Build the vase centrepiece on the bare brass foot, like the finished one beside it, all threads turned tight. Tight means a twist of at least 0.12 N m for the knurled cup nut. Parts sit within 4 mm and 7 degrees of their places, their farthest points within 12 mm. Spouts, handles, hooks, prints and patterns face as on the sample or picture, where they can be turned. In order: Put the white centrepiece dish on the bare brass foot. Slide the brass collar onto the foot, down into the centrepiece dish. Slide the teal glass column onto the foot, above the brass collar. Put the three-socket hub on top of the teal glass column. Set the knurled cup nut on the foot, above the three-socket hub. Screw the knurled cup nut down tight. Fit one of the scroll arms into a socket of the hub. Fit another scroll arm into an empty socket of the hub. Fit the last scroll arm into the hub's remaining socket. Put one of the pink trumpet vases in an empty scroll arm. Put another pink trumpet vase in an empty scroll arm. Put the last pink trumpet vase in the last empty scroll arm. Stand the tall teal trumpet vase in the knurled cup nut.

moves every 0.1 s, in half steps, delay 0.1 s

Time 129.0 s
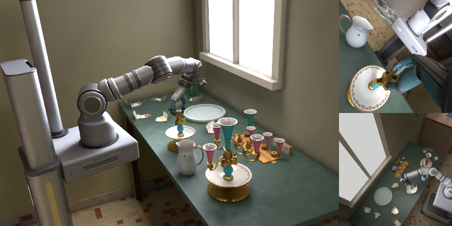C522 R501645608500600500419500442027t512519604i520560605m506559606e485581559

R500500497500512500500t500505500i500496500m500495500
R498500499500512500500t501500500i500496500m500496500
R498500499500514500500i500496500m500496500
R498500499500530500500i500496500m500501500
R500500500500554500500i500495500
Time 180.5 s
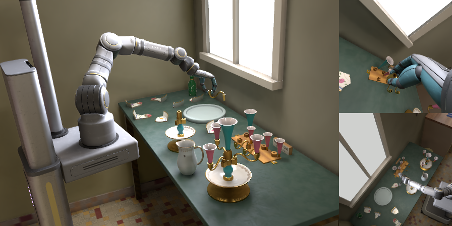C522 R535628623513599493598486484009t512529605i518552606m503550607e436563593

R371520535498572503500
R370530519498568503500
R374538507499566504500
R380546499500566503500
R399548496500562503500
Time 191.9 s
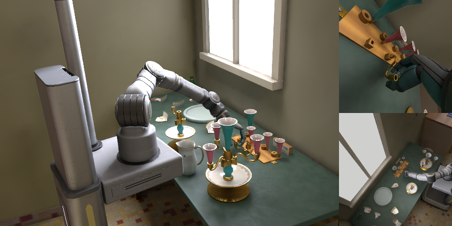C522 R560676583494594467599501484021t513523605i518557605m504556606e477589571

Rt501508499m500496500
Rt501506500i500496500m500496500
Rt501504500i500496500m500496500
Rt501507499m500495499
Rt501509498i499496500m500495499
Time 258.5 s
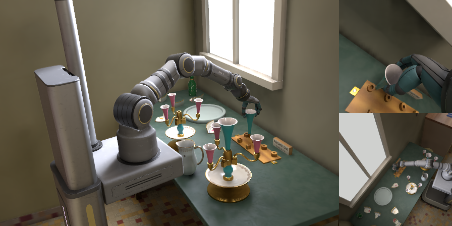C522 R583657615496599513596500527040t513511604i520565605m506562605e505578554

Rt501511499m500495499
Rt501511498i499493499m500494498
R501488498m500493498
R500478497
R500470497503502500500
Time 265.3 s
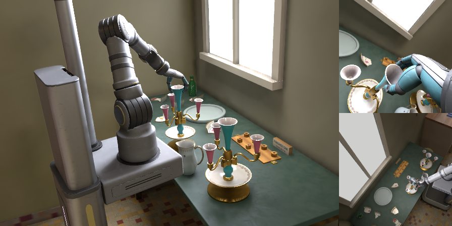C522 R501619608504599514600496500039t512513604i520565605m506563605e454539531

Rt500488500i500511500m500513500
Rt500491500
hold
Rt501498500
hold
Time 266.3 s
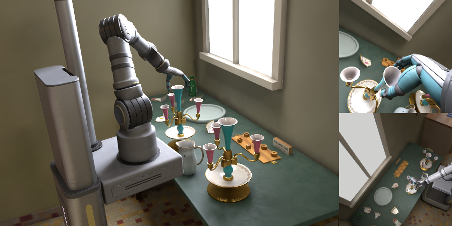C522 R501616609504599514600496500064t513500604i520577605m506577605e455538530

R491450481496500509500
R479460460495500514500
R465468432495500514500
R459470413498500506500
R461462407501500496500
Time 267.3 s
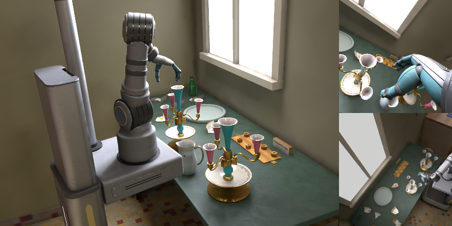C522 R491599587503599514600497501064t513500604i520577605m506577605e477535502

hold
R503500500
hold
hold
hold
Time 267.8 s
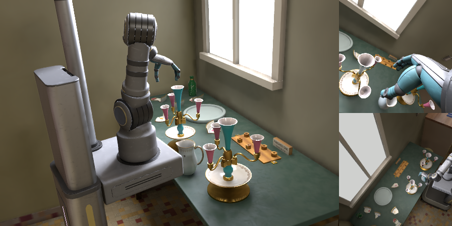C522 R491598586504599514600496501064t513500604i520577605m506577605e477535501

hold
hold
hold
hold
hold
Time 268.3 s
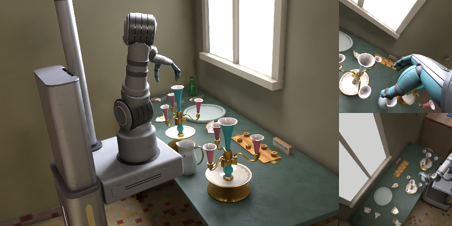C522 R491598586504599514600496501064t513500604i520577605m506577605e477535501

done
